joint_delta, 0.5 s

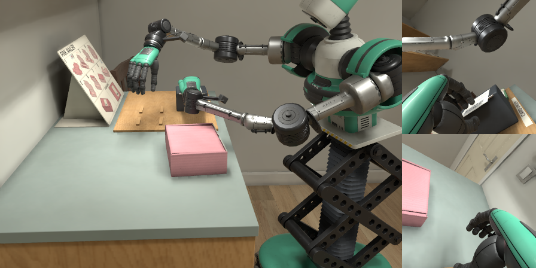R joints 94 41 -62 72 94 -69 -23, 663 -169 1005, 8 10 -99, 63 76 13, 61, tips 15 9 125, 20 84 125, 4 85 125, -13 86 122, -28 87 109. L joints 72 -3 -66 60 136 -48 -83, 470 -288 938, -18 -77 -62, 14 60 -79, 21, tips 15 -30 124, 21 -66 125, 4 -66 125, -13 -65 122, -27 -68 109. Torso joints 186. Base. Camera 882 1095 1347, -28 -89 -36, -95 30 1

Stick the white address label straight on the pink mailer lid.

R500500500500500500500499t500500500i500500500m500500500r500500500l501500500 L522473463468547521472499t500501501i500501500m500502500r500500500l500500500 B500500500
